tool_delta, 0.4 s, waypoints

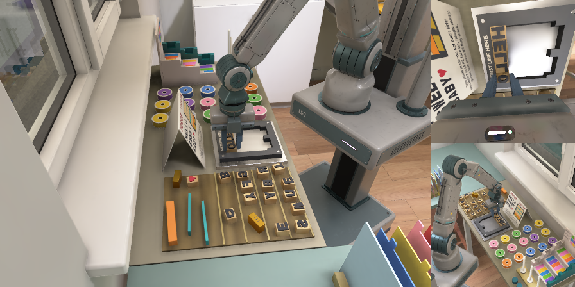R 32 593 682, 0 100 0, 100 0 10, 27. Base. Camera 633, -1 65 76, 100 2 0

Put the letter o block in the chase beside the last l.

R500500506500500501493 B500500500
